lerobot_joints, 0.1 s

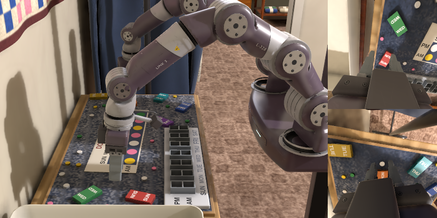R joints 22 52 2 71 -7 49 53, 553 -406 848, 5 -12 -99, -94 -33 -1, 31. L joints 10 33 13 80 1 49 -10, 541 268 902, 9 1 -100, 0 -100 -1, 40. Torso joints 616. Base. Camera 430 1117 1466, 0 -90 -43, -100 0 0
{"right_j1.pos": 21.6, "right_j2.pos": 52.4, "right_j3.pos": 2.3, "right_j4.pos": 70.7, "right_j5.pos": -7.0, "right_j6.pos": 49.4, "right_j7.pos": 53.2, "right_grip.pos": 33, "left_j1.pos": 9.6, "left_j2.pos": 33.3, "left_j3.pos": 12.7, "left_j4.pos": 80.1, "left_j5.pos": 0.7, "left_j6.pos": 48.5, "left_j7.pos": -10.2, "left_grip.pos": 43, "t1.pos": 616.4, "forward.pos": 0.0, "left.pos": 0.0, "turn_left.pos": 0.0}

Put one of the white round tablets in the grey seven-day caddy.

{"right_j1.pos": 21.6, "right_j2.pos": 51.5, "right_j3.pos": 1.9, "right_j4.pos": 70.7, "right_j5.pos": -6.9, "right_j6.pos": 50.7, "right_j7.pos": 53.0, "right_grip.pos": 33, "left_j1.pos": 9.6, "left_j2.pos": 32.5, "left_j3.pos": 12.2, "left_j4.pos": 79.9, "left_j5.pos": 0.7, "left_j6.pos": 50.2, "left_j7.pos": -10.2, "left_grip.pos": 43, "t1.pos": 594.5, "forward.pos": 0.0, "left.pos": 0.1, "turn_left.pos": 0.0}
